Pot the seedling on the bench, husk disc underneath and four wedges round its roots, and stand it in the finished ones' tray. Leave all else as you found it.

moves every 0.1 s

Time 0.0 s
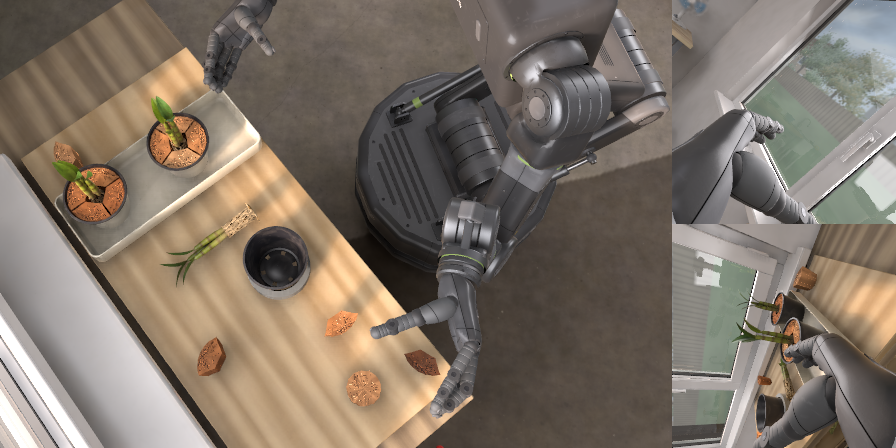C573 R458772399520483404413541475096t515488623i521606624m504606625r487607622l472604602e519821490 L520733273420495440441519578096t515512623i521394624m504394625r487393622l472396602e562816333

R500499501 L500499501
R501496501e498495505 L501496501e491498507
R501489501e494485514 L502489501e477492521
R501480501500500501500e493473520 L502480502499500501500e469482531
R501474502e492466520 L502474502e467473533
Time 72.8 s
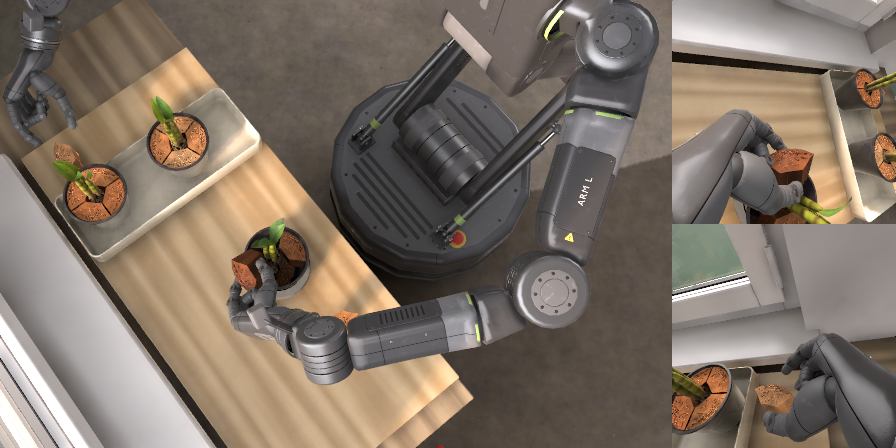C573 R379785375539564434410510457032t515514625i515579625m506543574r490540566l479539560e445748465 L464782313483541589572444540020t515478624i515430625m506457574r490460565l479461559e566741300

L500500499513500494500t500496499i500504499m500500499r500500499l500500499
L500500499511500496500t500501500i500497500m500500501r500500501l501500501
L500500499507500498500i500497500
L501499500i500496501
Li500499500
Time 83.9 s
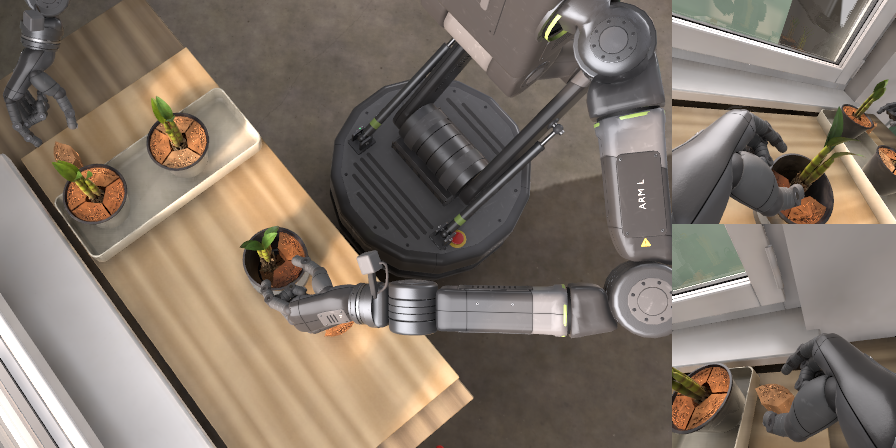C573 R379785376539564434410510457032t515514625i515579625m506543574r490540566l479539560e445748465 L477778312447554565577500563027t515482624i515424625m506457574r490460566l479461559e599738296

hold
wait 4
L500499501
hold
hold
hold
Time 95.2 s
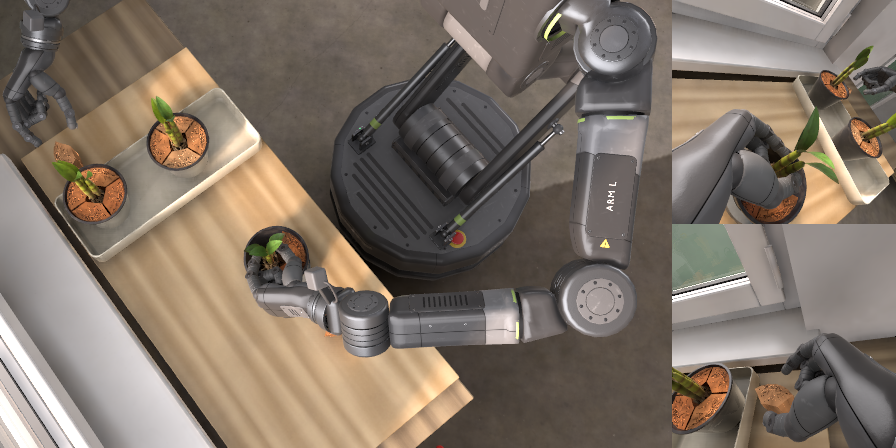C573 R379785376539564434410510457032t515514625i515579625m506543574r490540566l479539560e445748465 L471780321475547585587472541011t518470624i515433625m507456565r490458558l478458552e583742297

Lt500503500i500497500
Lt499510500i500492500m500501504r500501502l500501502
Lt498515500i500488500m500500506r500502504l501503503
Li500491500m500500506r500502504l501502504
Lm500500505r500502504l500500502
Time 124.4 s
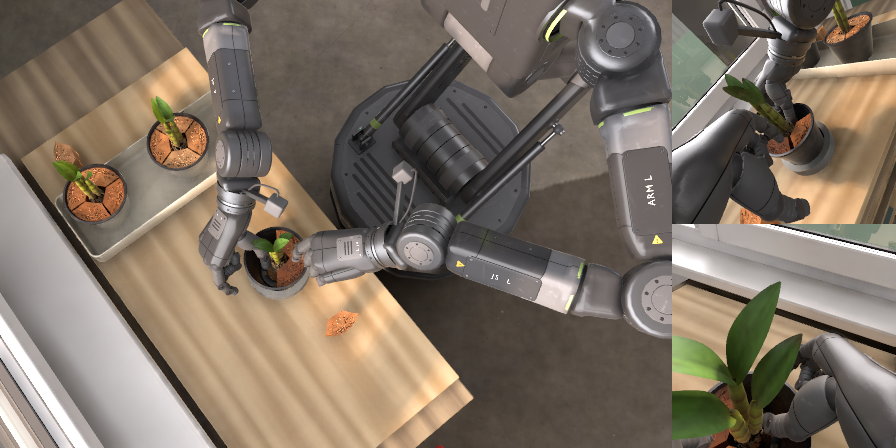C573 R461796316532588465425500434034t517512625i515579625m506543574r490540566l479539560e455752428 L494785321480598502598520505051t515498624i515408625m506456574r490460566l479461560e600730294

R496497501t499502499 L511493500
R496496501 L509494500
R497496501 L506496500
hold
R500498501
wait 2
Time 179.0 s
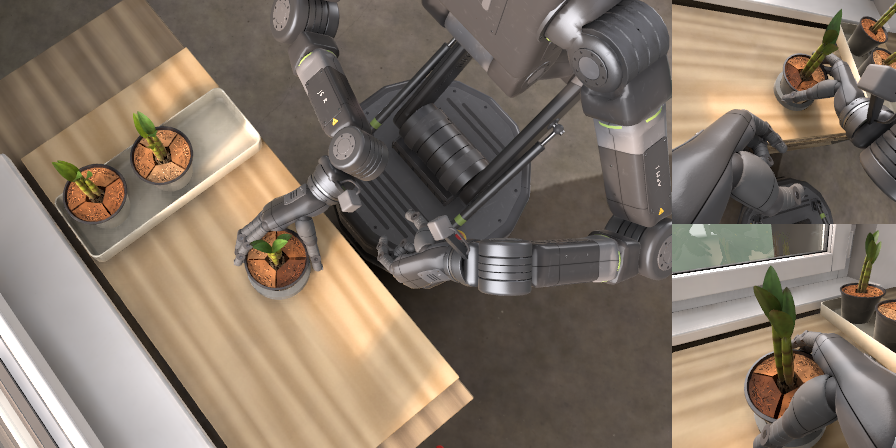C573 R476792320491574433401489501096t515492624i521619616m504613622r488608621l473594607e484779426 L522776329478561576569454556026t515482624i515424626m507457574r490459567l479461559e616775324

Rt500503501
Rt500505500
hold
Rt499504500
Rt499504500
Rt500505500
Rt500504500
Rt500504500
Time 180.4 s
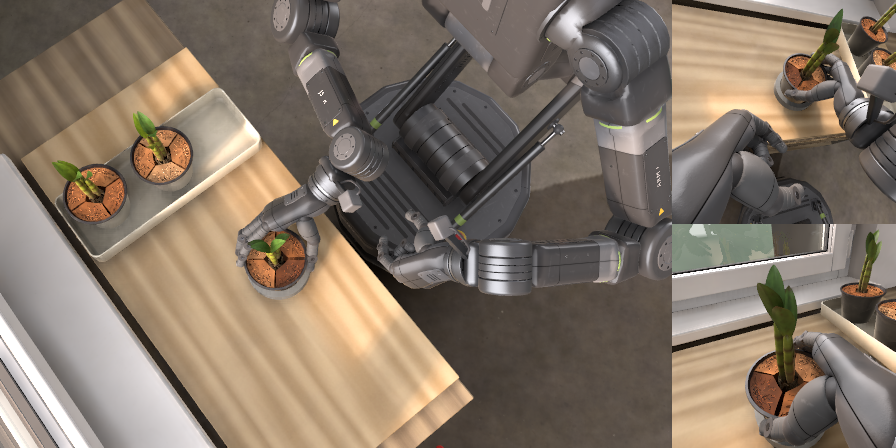C573 R477792320491574433401489501093t515506625i521616617m504613621r488610620l472605602e484779426 L522776329478561576569454556026t515482624i515424626m507457574r490459567l479461559e616775324

Rt501522498i500484508m500485505r500496501l500498501
Ri500483509m500484505r500497501
Rt501521498
Rm500486502l500498501
Rt501522498i498487505r500496501l500498501
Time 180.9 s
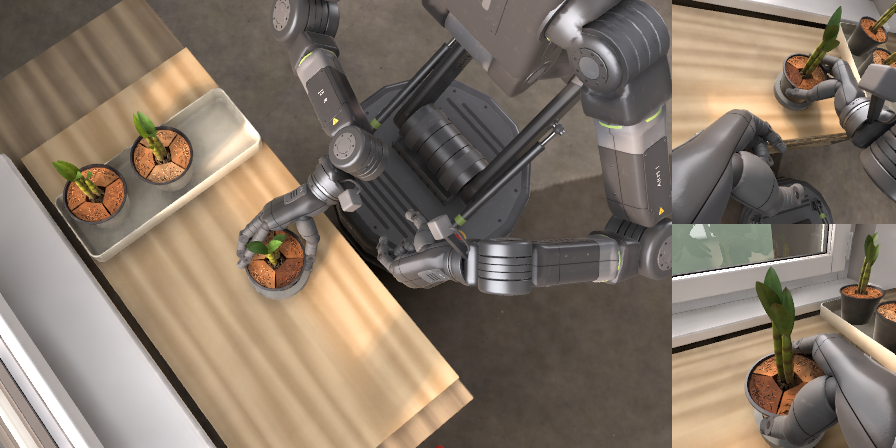C573 R476791320491574433401489501089t515507625i523613621m504610624r488607621l473600605e484779426 L522776329478561576569454556026t515482624i515424626m507457574r490459567l479461559e616775324

R500498501
R500495501
R500491500
R500489500i498490503m501489501l499503499
R500492501
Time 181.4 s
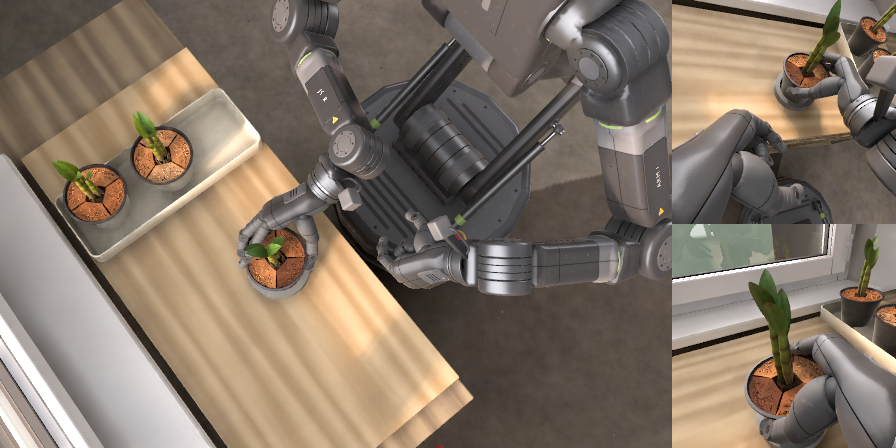C573 R476789320491574433401489501088t515506624i522611622m503608625r487604622l473598606e484779425 L522776329478560576569454556026t515482624i515424626m507457574r490459567l479461559e616775324

hold
R500498501i498493503m501491501
hold
hold
hold
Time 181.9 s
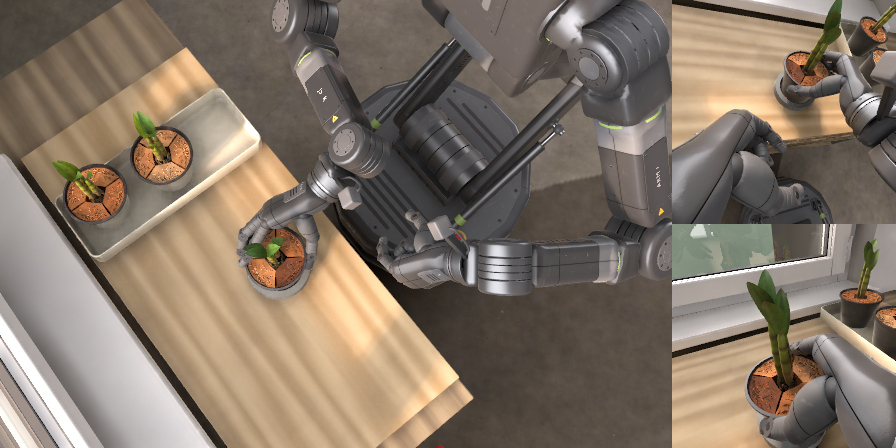C573 R476788320491574433401489501088t515507625i521612622m503609625r487605622l472600605e484779424 L522776329478561576569454556026t515482624i515424626m507457574r490459567l479461559e616775324

hold
R500498502
Ri498493503m502490501r501497501l500501500
hold
hold
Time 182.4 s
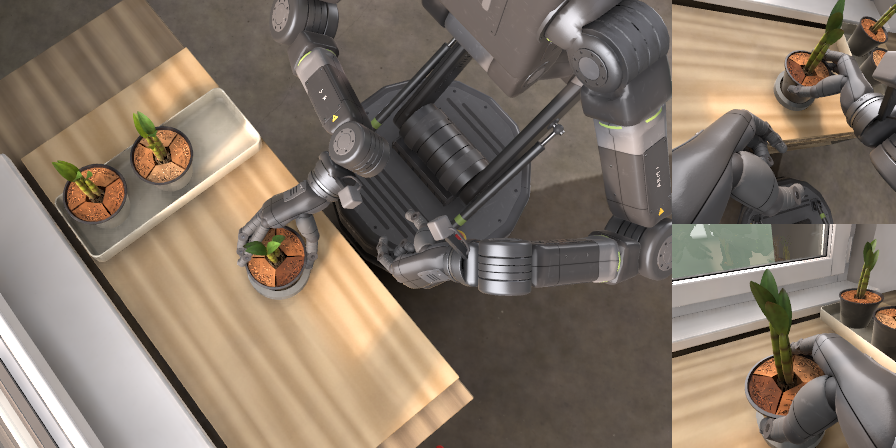C573 R477788320491574433401489501088t516507625i521612622m503609625r487604622l472600605e484779425 L522776329478561576569454556026t515482624i515424626m507457574r490459567l479461559e616775324

Rt500523498r500498501l500499500
hold
R499498501499500501500
R500497501496500503500
R500497502494500504500
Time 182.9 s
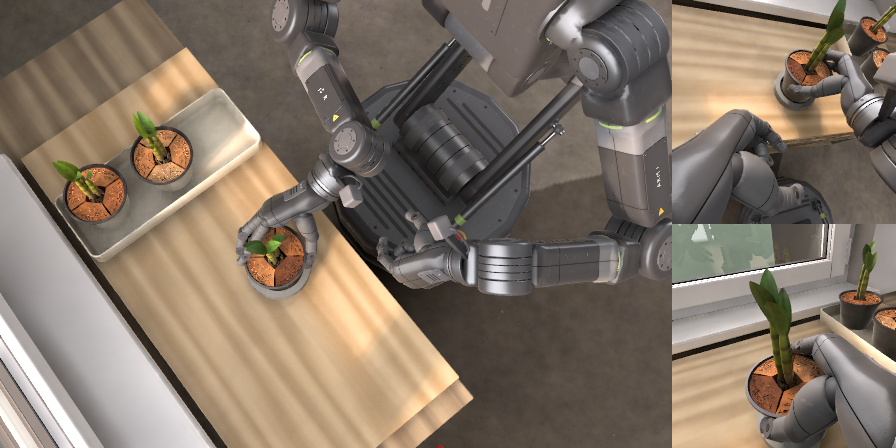C573 R476787320490572432401488501088t515508625i521613621m503609624r487605622l473596606e484779425 L522776329478561576569454556026t515482624i515424626m507457574r490459567l479461559e616775324

R500498502493500503500
R500498502495500503500
hold
hold
hold
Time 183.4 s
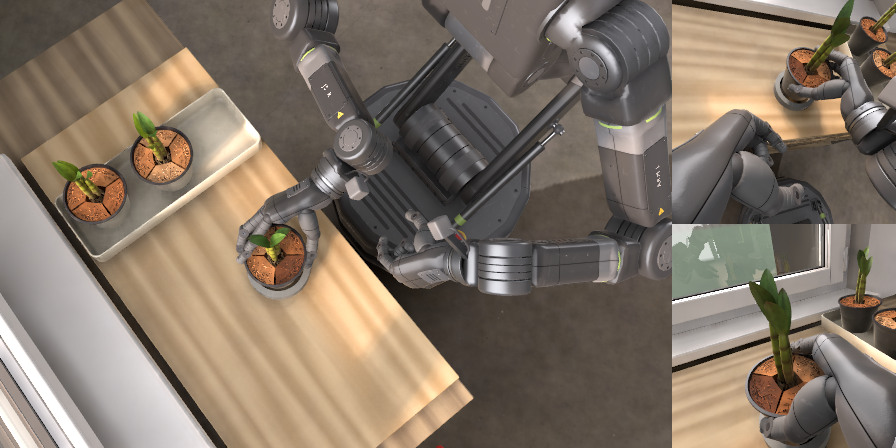C573 R476787320487567427401483502088t516508625i521613621m503609624r487605622l473596606e484780427 L522776329478561576569454556026t515482624i515424626m507457574r490459567l479461559e616775324

R500499501
R500498501
R500489501
R499478502e495493494
R498475509499502501500e493494497
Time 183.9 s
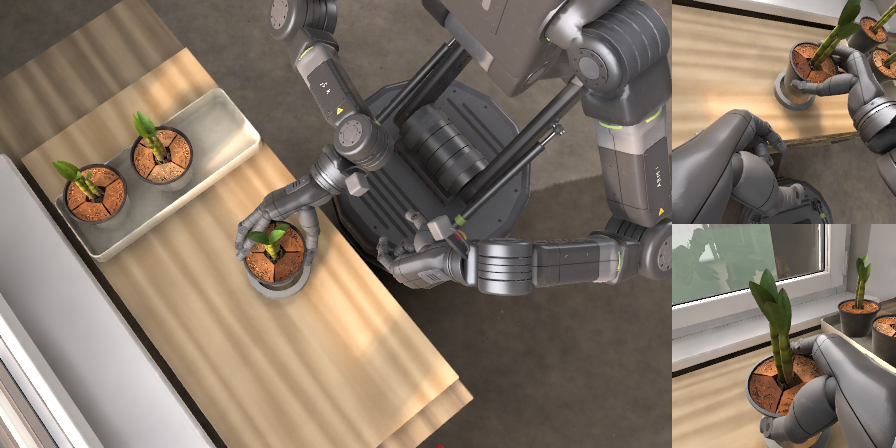C573 R476781321487567427401483503088t515508625i521613621m503609624r487605622l473596606e483779426 L522776329478561576569454556026t515482624i515424626m507457574r490459567l479461559e616775324

R495479520499506503500t499522498i499492503m503490501r501497501
R491489535500510506500
R488497547499513508500l499502499e496509523
R486500554499513508500e493510531
R485499556499511506500e491508535
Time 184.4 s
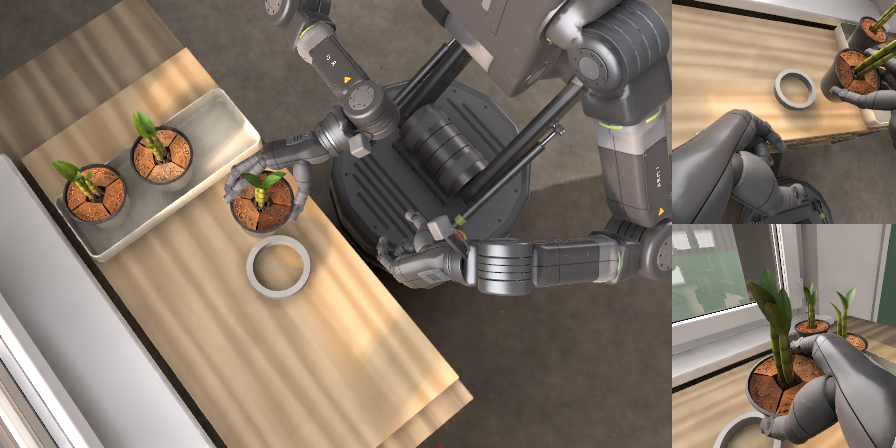C573 R470777342466563430406473521088t515508625i522613621m504609624r488605622l472596607e480782435 L522776329478560576569454556026t515482624i515424626m507457574r490459567l479461559e616775324

R483496556500508503500
R482495555500506500500e498509544
R478495551500505498500t502522498m501491501e500508544
R473498547501505496500e495502542
R468499541501506494500e490496536
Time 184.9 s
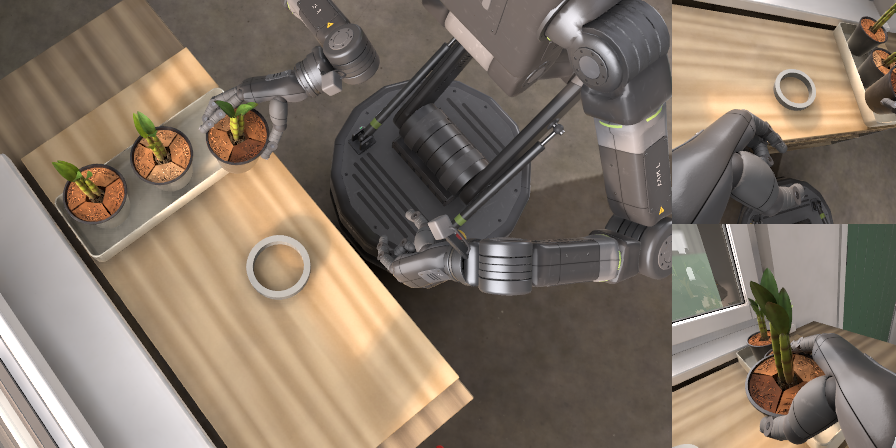C573 R459776368461565434408475530088t516508625i522613621m504609624r488605622l472596607e477785457 L522776329478561576569454556026t515482624i515424626m507457574r490459567l479461559e616775324

R467500535501506492500l500504498e490494531
R470501527500505492500e491494524
R476501520500504494500e493495518
R486500512500503497500e496497509
Re499498503
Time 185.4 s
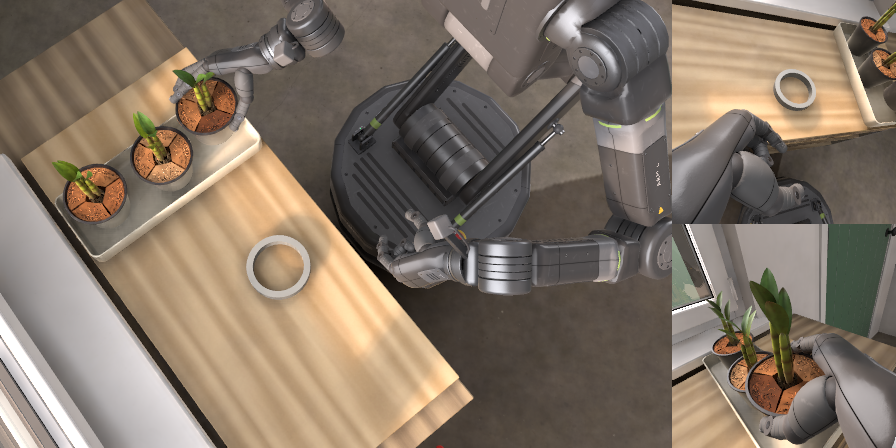C573 R447776379463569437408485537088t516508625i522613621m504610624r488605622l473598606e473782469 L522776329478561576569454556026t515482624i515424626m507457574r490459567l479461559e616775324

hold
hold
hold
hold
hold
R499500500
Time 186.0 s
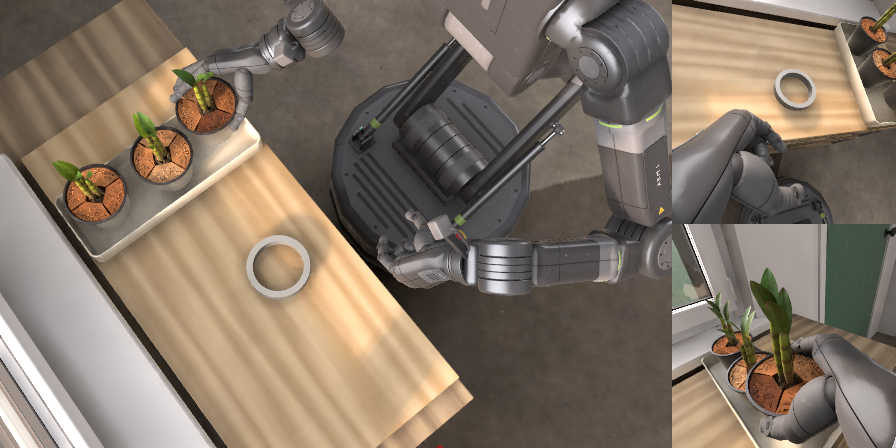C573 R447776379463569437408485537088t516508625i522613621m504610624r488605622l473598606e473782469 L522776329478561576569454556026t515482624i515424626m507457574r490459567l479461559e616775324

Rt499521497i499491503m502490501r501496501
hold
hold
R499507501501500500500
R499515501502500501500
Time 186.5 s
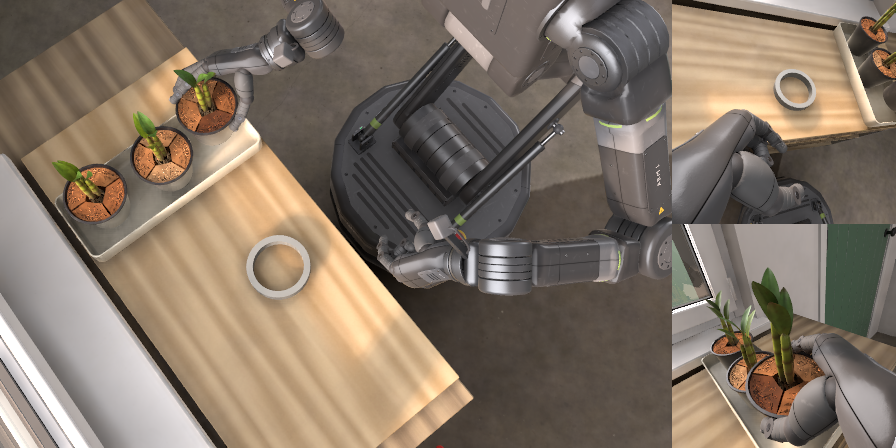C573 R447777379463569438408484537088t515508624i522612621m505609624r488605622l473598606e473782469 L522776329478561576569454556026t515482624i515424626m507457574r490459567l479461559e616775324

R500519501
R501517501
R502515502t502522498m501491501
R503513503
R502510503e501500505
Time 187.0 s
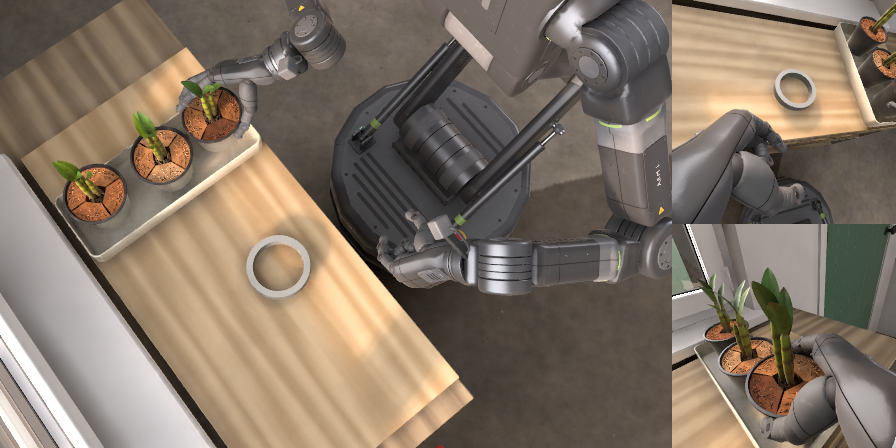C573 R448786380462569439409483537087t516508624i522612621m505609624r488605622l473598605e477784473 L522776329478561576569454556026t515482624i515424626m507457574r490459567l479461559e616775324

R500509502
R499508501
R500508500
R500505500
hold
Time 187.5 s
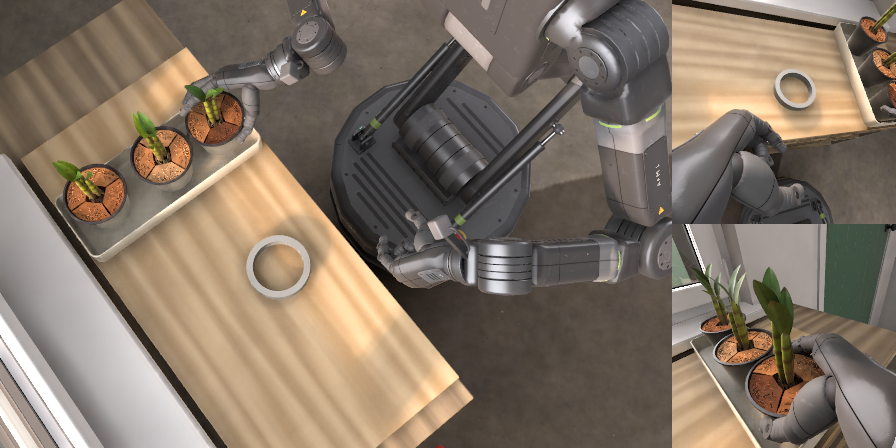C573 R448791380462569439409483537087t516508624i522612621m505609624r488605622l473598605e477784475 L522776329478561576569454556026t515482624i515424626m507457574r490459567l479461559e616775324

hold
Rt496497500i501504498m500507498r499507498l500504498
Rt495503502i501503498m500508498r499508498l499502499
Ri501503499m501508498r499508497l499503499
Rt497503501i501503498m501508497r499508497l499503498
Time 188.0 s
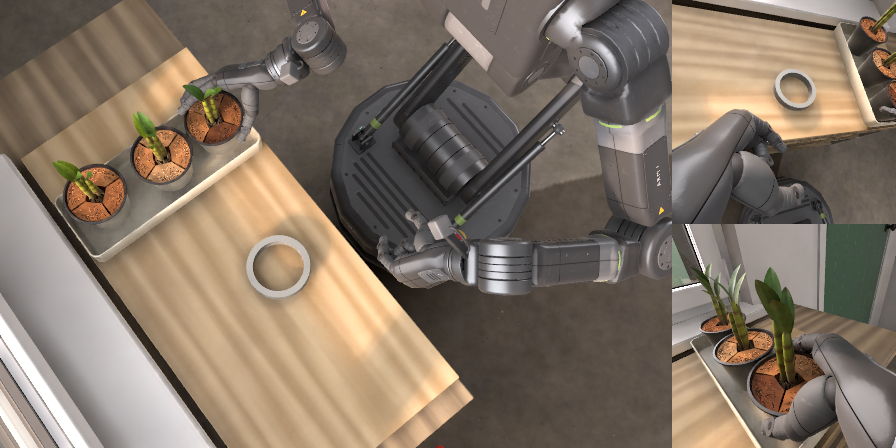C573 R448791380462569439409483537093t512508626i523616619m505617622r487613620l472601604e477784475 L522776329478561576569454556026t515482624i515424626m507457574r490459567l479461559e616775324

Rt499502501i501503498m500505499r500507497l499504498
Rt500500501i500503498r500507497l499502499
Rt501498501i499503499r500503499l500502499
Rt501492499i498503498m500501500r500499500l500502498
Rt500481496i498503498l500503498
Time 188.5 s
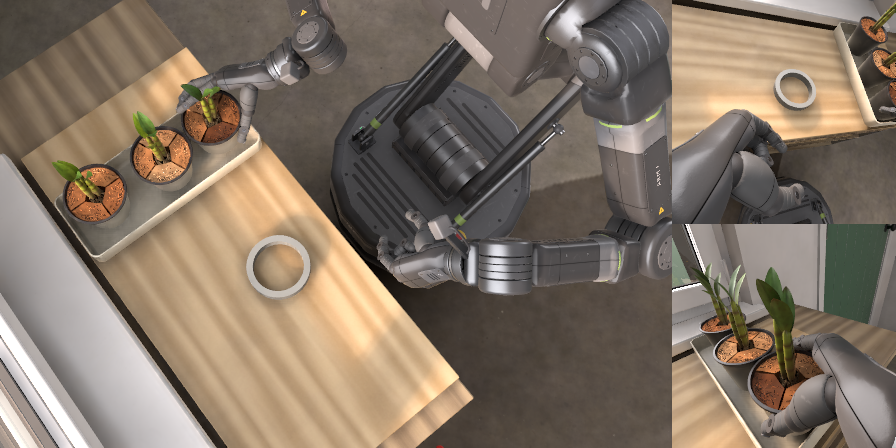C573 R448791380462569439409483537096t512505627i523619618m505622621r487620617l472604603e477784475 L522776329478561576569454556026t515482624i515424626m507457574r490459567l479461559e616775324

Rt498483496i500503498
Rt497490497i501503498l499502499
Rt498499499i501503498l499502499
Rt499502501l499502499
R501498505t499502501l499503498
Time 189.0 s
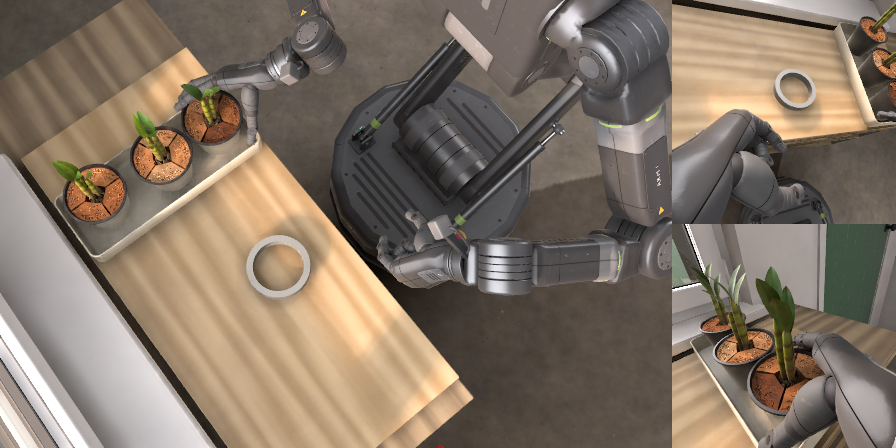C573 R448791380462569439409483537096t510491623i523623615m505623621r487619617l471606601e477784475 L522776329478561576569454556026t515482624i515424626m507457574r490459567l479461559e616775324

R504494513t500502501l499503498
R507490520t500501500i500499500
R509486522t500499500i500499501m500500501r500501500
R509482523i500498501e497493515
R508477523m499500501e495492513
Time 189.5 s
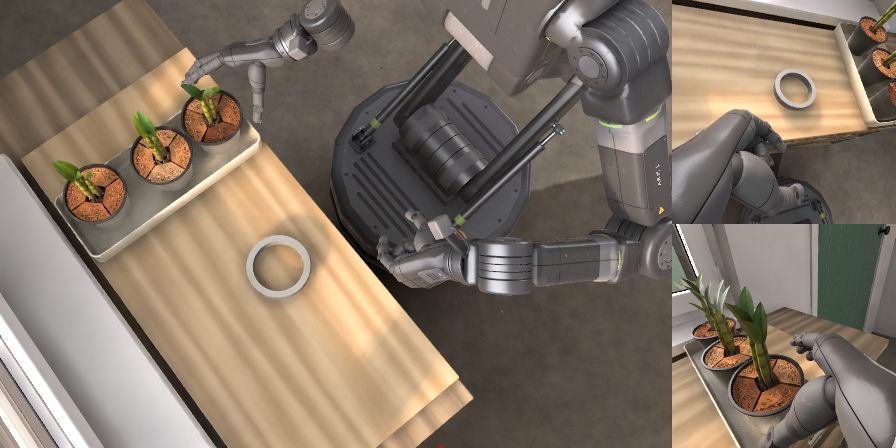C573 R452785389462569439409483537096t509491624i523623616m505623621r487620617l470608600e477782482 L522776330478561576569454556026t515482624i515424626m507457574r490459567l479461559e616775324

R507477520i501500500e495493510
R506482516i500499501
R503488510
Ri500500501
Ri500502499
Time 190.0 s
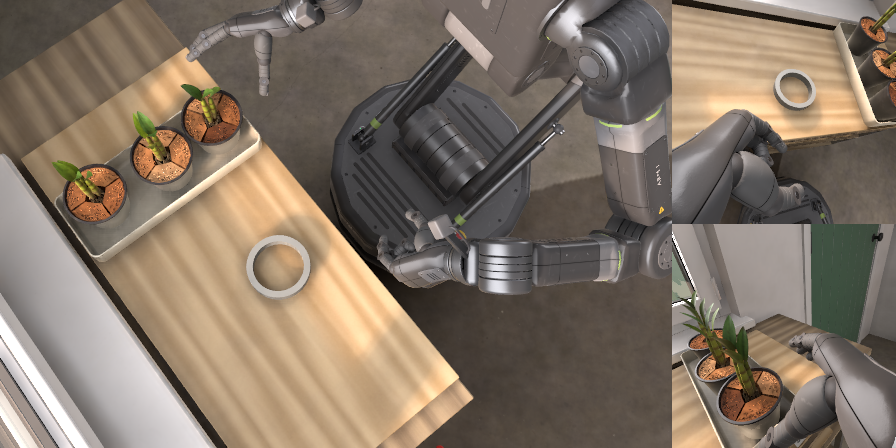C573 R455777397462569439409483537096t509491623i523621617m504623622r487620617l470608600e476780486 L522776330478561576569454556026t515482624i515424626m507457574r490459567l479461559e616775324

hold
Ri500502499
hold
hold
Ri500499500
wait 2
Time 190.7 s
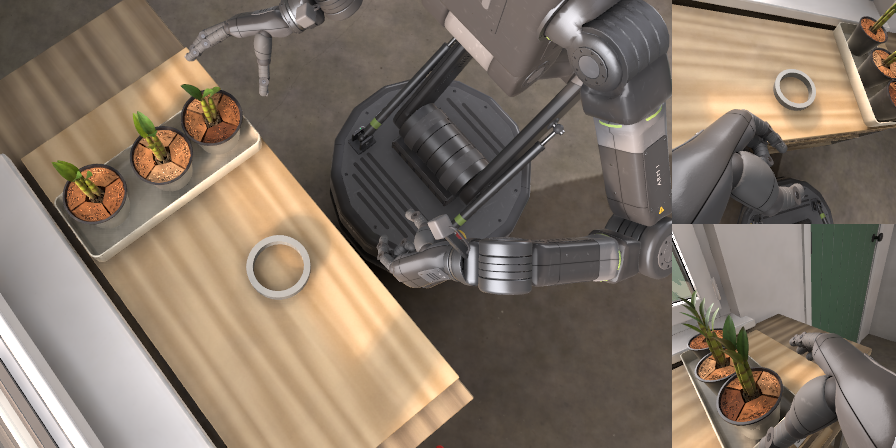C573 R455777396462569439409483537096t509491623i523622616m504623622r487620617l470608600e476780486 L522776330478561576569454556026t515482624i515424626m507457574r490459567l479461559e616775324

Ri500499501
Ri500498502
Ri500499501
Ri500501499
Ri500502499
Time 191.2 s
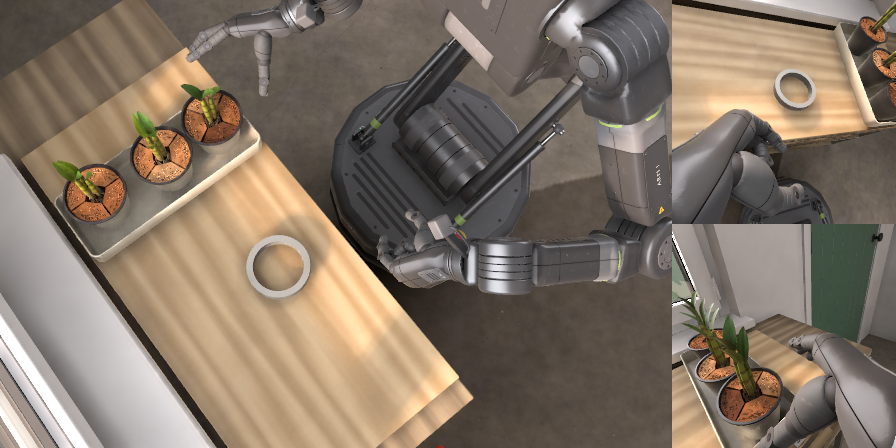C573 R455777396462569439409483537096t509491623i523620617m504623622r487620617l470608600e476780486 L522776330478561576569454556026t515482624i515424626m507457574r490459567l479461559e616775324

hold
hold
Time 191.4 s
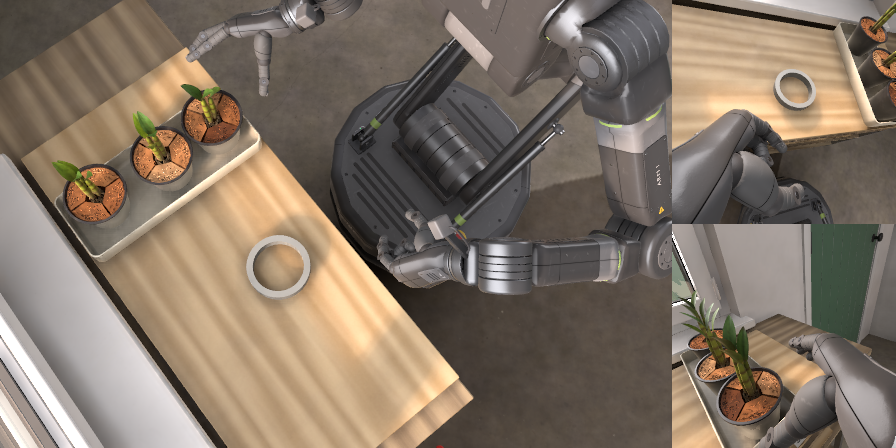C573 R455777396462569439409483537096t509491623i523622617m504623622r487620617l470608600e476780486 L522776330478561576569454556026t515482624i515424626m507457574r490459567l479461559e616775324

Ri500502499
hold
hold
hold
Ri500499500
hold
hold
Ri500499501
Ri500498502
Ri500499501
Ri500501499
Ri500502499
hold
hold
Ri500502499
hold
hold
hold
Ri500499500
hold
hold
Ri500499501
Ri500498502
Ri500499501
Ri500501499
Ri500502499
hold
hold
Ri500502499
hold
hold
hold
Ri500499500
hold
hold
Ri500499501
Ri500498502
Ri500499501
Ri500501499
Ri500502499
hold
hold
Ri500502499
hold
hold
hold
Ri500499500
hold
hold
Ri500499501
Ri500498502
Ri500499501
Ri500501499
Ri500502499
hold
hold
Ri500502499
hold
hold
hold
Ri500499500
hold
hold
Ri500499501
Ri500498502
Ri500499501
Ri500501499
Ri500502499
hold
hold
Ri500502499
hold
hold
Ri500499500
hold
hold
Ri500499501
Ri500498502
Ri500499501
Ri500501499
Ri500502499
hold
hold
Ri500502499
hold
hold
hold
Ri500499500
hold
hold
Ri500499501
Ri500498502
Ri500499501
Ri500501499
Ri500502499
hold
hold
Ri500502499
hold
hold
hold
Ri500499500
hold
hold
Ri500499501
Ri500498502
Ri500499501
Ri500501499
Ri500502499
hold
hold
Ri500502499
hold
hold
hold
Ri500499500
hold
hold
Ri500499501
Ri500498502
Ri500499501
Ri500501499
Ri500502499
hold
hold
Ri500502499
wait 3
Ri500499500
hold
hold
Ri500499501
Ri500498502
Ri500499501
Ri500501499
Ri500502499
done
